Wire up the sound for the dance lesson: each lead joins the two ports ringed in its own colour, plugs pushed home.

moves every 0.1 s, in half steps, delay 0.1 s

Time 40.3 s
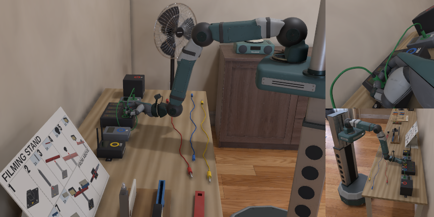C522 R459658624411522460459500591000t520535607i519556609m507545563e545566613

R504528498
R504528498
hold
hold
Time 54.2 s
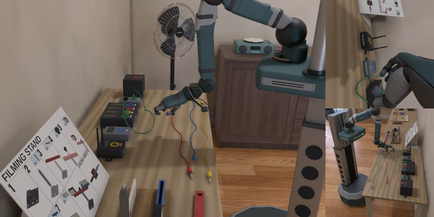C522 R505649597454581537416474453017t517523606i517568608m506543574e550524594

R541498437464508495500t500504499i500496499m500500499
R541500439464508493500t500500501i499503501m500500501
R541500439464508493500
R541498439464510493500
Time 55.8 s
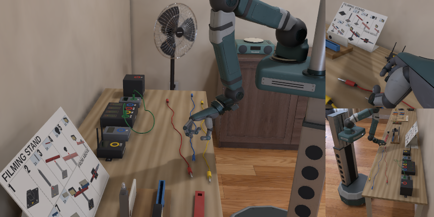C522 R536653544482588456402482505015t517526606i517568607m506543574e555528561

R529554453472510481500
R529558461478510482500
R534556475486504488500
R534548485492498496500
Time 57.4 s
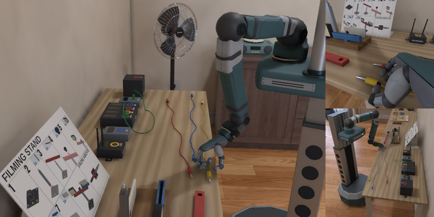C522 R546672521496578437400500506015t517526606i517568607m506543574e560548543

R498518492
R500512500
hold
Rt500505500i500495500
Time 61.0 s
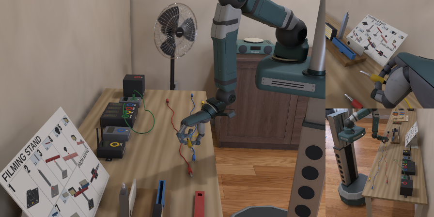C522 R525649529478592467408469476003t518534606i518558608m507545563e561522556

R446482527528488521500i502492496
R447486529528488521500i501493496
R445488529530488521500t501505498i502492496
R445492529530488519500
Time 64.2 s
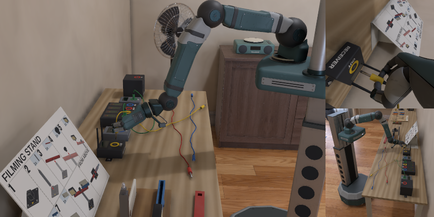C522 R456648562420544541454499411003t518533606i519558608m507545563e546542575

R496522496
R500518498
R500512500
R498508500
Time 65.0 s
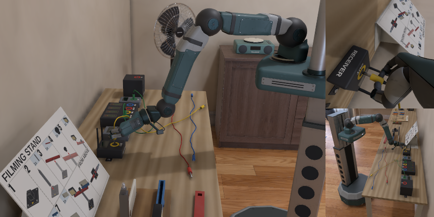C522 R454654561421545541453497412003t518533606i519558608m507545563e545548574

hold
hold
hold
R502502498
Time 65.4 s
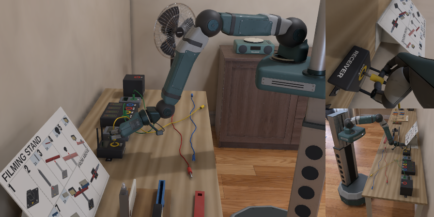C522 R454655561421545541453497412003t518533606i519558608m507545563e545549574

Rt501508496i502491494
R502506498498500500500t501510495i502489493
R500510500t502511495i502487493
R502514500496502500500
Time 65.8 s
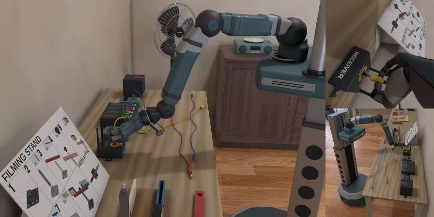C522 R454655560421545540453496412002t518534606i520558607m507545563e545549574

R502518500494502500500t503514494i503485492
R500520500494502500500t503516492i504483490
R500522500494502500500t503519489i504482487
R502526502494502500500t505521487i505480485
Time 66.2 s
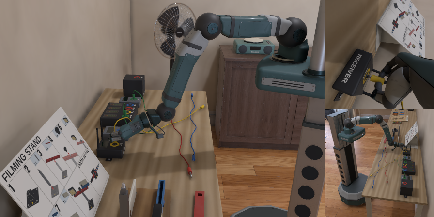C522 R454658560421546540452493413002t516534606i518557608m507545563e545552574

R502532502494502498500t506523486i505478484
R502538502494502498500t506524485
R502534502494502500500
R504526500i505478484
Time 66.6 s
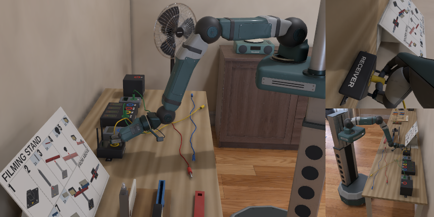C522 R454661561421548539450489414001t515535605i519557607m507545563e544556574

hold
hold
hold
R502522502
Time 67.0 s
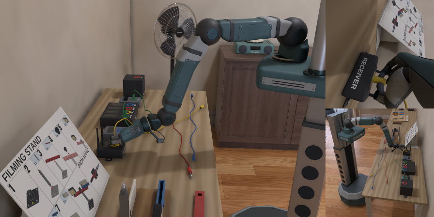C522 R454662560421548538450486414001t512535605i519557607m507545563e544557574

hold
hold
hold
hold
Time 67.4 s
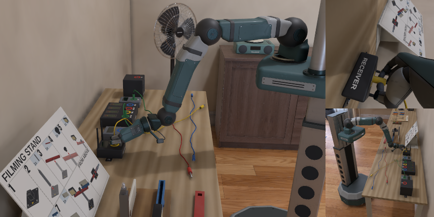C522 R454662560421548538450486414001t512535605i519557607m507545563e544557574

R502514500
R500508500t507518490i504482489
R500504500t502507497i501493497
R500502500t500499500i500501500
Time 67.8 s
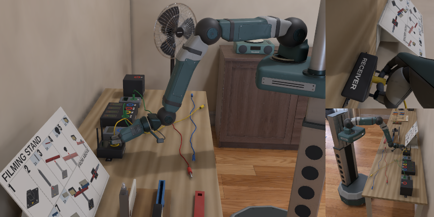C522 R454661560421549538450487414001t513535606i519557607m507545563e545556574

Rt500497499i500503499
R500500500t500496499i500504499
R510492496t503493500i499509500m500499505
R522482492500498500500t505493500i499507500m500498507
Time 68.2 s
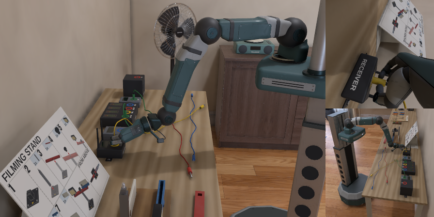C522 R455662560422549538450488414006t512531606i518560607m507545563e545556574

R538464489500496500500t505496500i499504500m500498507
R546444487500496500500t503501500m500500506
R552422491500496498500m500501504
R558412499498498494500t500499500i500503500m500501503
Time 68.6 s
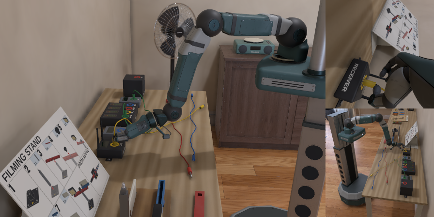C522 R461654557421549536452487413014t517525606i517566607m507543571e546547572

R565422527496504492500
R571442555496508490500
R569466581496514490500
R568484593496518490500
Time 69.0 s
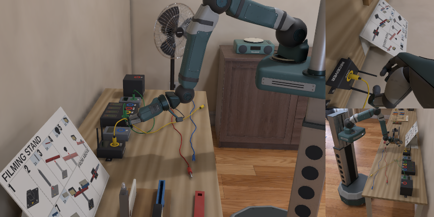C522 R475639561424553537450488414016t517525606i517569607m507544574e551527574

R564496599496520490500
R562500603496522490500
R562502603496522490500
R562502603496524490500
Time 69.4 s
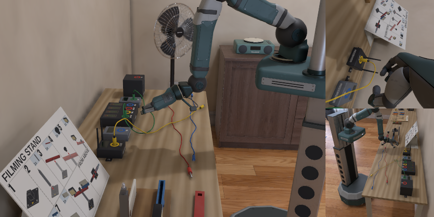C522 R489637580433560544439489422017t517525606i517569607m507544574e554519583

R562502603494526490500
R562500603494526490500
R562500601494526492500
R562500601494528492500
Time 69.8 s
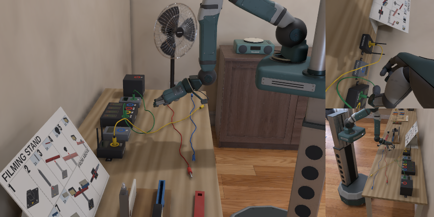C522 R502638600446566552426490434017t517525606i517569607m507544574e555515594

R562502603494530492500
R562502603494530492500
R562502603494532492500
R562502603494532492500
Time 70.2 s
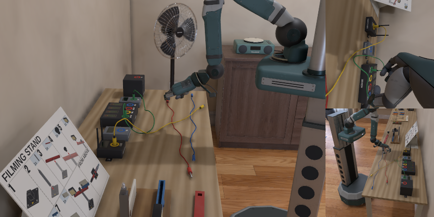C522 R516638620460571558413492451017t517525606i517569607m507544574e558512607

R562500603492534492500
R562500603492534492500
R562500603492536494500
R564504603492536494500
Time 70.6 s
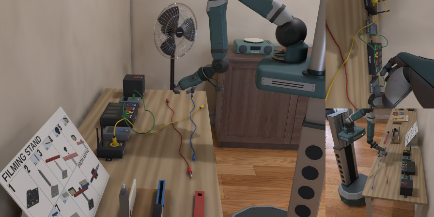C522 R529639640478576561404495473017t517525606i517569607m507544574e565509620

R564508603492536494500
R562516601492536496500
R558534597492534496500
R556552591492532496500
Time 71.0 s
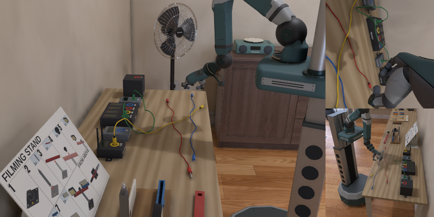C522 R543641660496581559400497498017t517525606i517569607m507544574e573509633

R547568577492528496500
R539576563492522498500
R531570547494516498500
R523556532498510498500
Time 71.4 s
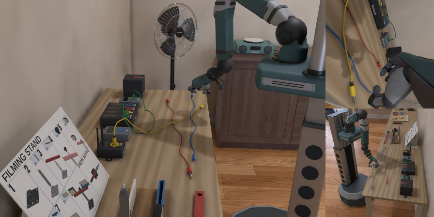C522 R553654675509584553402499518017t517525606i517569607m507544574e576519647

R512532516
R504512506500502500500
hold
hold
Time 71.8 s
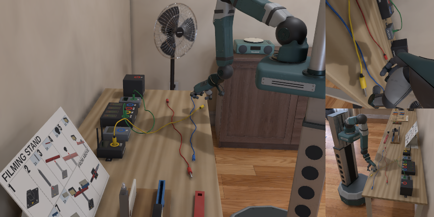C522 R556662679513585552403500523017t517525606i517569607m507544574e576527652

hold
hold
R500512502
R500528506
R500540508500502500500
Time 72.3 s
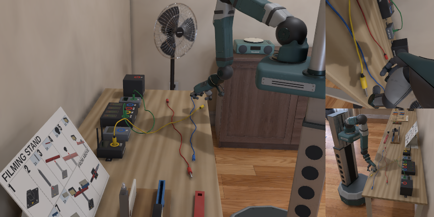C522 R556663680513585552403500523017t517525606i517569607m507544574e576527652

R502544506
R502540504
R500536502
R500528502
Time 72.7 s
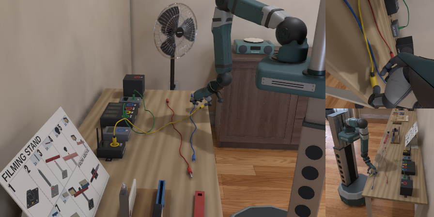C522 R556672681513585551403500524017t517525606i517569607m507544574e574536655

R500520500
hold
R498502500
Rt500505500i500496500
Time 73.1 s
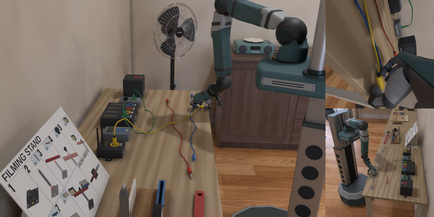C522 R556675681513585552403500524017t517525606i517569607m507544574e574540656

Ri500496501
Ri500496501
Rt501502500i501496500
Ri501495500
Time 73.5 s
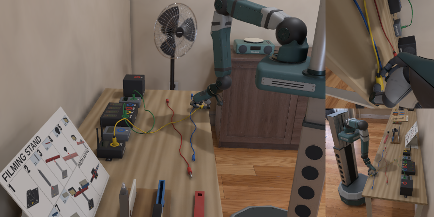C522 R556675681513585552403500524010t517529606i517565608m507544574e573540656

Rt500502500i500495500
Rt500503500i500496500
Rt500503500i500496500
Ri500495500
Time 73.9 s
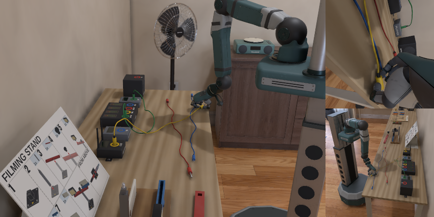C522 R556675681513585552403500524006t517531606i518561607m507544574e573540656

Rt500500499i500499499
Rt501503498i501497498m500500497
Rt501505497i501496497
Rt501503498i501498499m500500497
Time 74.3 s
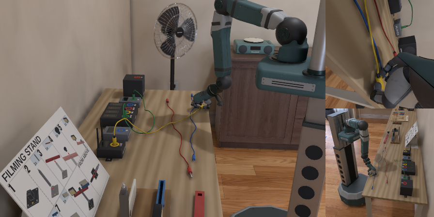C522 R556675681513585551403500524004t518532606i519559607m507544572e573540656

Rt500502499i500498500m500500497
Rt500501500m500500497
Rm500500497
Rt500502499i500497499m500500497
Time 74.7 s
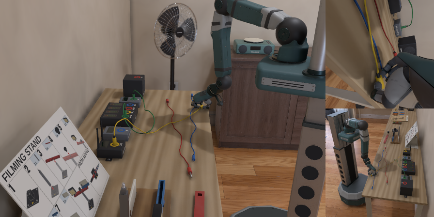C522 R556675681513585551403500524003t518533606i518559607m507544569e573540656

R500500500t501503498i501495498m500500497
R500490500t501507497i502492497m500501498
R500476500500500502500t501508496i502491496m500501498
R494458498500502504500t500505497i500495498m500501498
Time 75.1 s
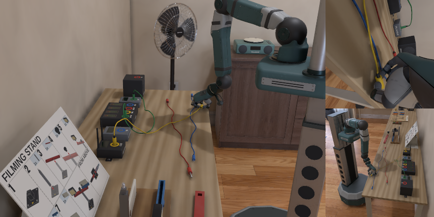C522 R556674681513585551403500524003t518533606i519558607m507544565e574539655

R488444494496502506500
R474438492492508512500
R464438489486514520500i501495498m500500499
R458442485484518526500
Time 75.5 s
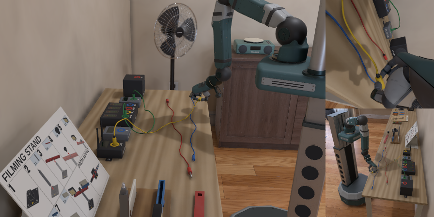C522 R552662680509587548404495528003t518533606i518559607m507545564e574529652

R452446483483520528500
R448452481481518528500
R444456479481518528500
R442462477481516528500
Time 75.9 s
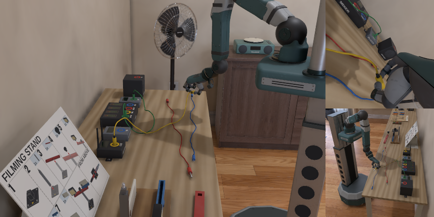C522 R542652676497593536411481542003t518533606i519559607m507545563e574520646

R440468475479516528500t501505497
R438472475479516528500t501507497i501493497
R435478473479514528500t501508496i501492496
R435482473477514528500t502510495i502490495
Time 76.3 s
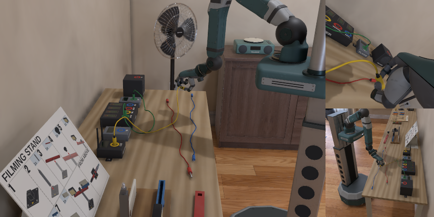C522 R529645671481595523422471555003t518533606i518558607m507545563e572516640

R435486471477514528500t501511494
R433490471474512526500t502513493i503488494
R433494469474512526500
R433496469472512527500t502512494i500488494
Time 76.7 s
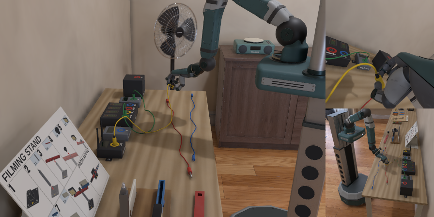C522 R514643665464593509434468567002t517534606i524557607m507545563e568517635

R435496469472512527500t503513494
R435496471472512527500i496488493
R435496471472510527500t504513493
R433496471470510525500
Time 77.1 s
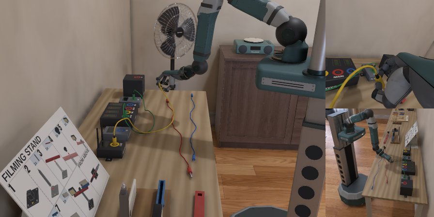C522 R500642659447585495446471579002t517534606i518558608m507545563e563520632

R433498471468510525500
R433498471468510525500
R433502473468510523500t502513493i503488493
R432506475468510523500t502514492i503487492
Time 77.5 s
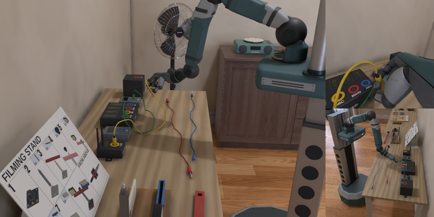C522 R486641652433572483457480588002t518534606i518558608m507545563e558525628

R432510479468510523500t501513493i501488493
R434516481468510521500t502514493i499487492
R434520485470508519500
R440522491480504512500
